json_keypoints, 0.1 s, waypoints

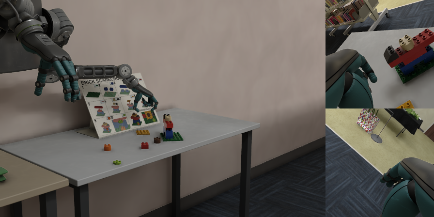R 563 -298 1137, 0 0 -100, 100 0 0, 96, tips 15 -12 123, 21 106 124, 4 106 125, -13 107 122. L 106 757 854, 1 0 -100, -76 -65 0, 38, tips 15 -10 116, 15 -81 113, 6 -44 75, -10 -40 66. Base. Camera 1295 -1034 1308, -51 84 -20, 85 52 0
{"right": {"points": [562.6, -298.0, 1256.9, 504.5, -298.0, 1136.9, 620.5, -297.9, 1136.8], "thumb": [15.0, -12.0, 123.1], "index": [21.1, 105.6, 124.2], "middle": [4.0, 106.3, 125.3], "ring": [-12.5, 106.7, 121.6]}, "left": {"points": [104.9, 757.4, 973.6, 84.1, 738.1, 853.5, 127.9, 775.7, 853.7], "thumb": [15.1, -9.7, 116.0], "index": [15.2, -81.2, 112.9], "middle": [6.0, -43.7, 74.6], "ring": [-9.9, -40.0, 65.6]}, "base": [0.0, 0.0, 0.000]}

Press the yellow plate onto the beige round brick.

{"right": {"points": [563.0, -297.9, 1256.6, 505.1, -298.0, 1136.6, 621.1, -297.9, 1136.6]}, "left": {"points": [95.2, 753.2, 923.5, 77.5, 735.1, 803.4, 117.4, 768.3, 803.7], "thumb": [15.2, -12.4, 110.4], "index": [15.2, -80.9, 111.1], "middle": [6.0, -43.7, 73.6], "ring": [-9.9, -40.0, 66.6]}, "base": [-0.1, 0.1, 0.000]}
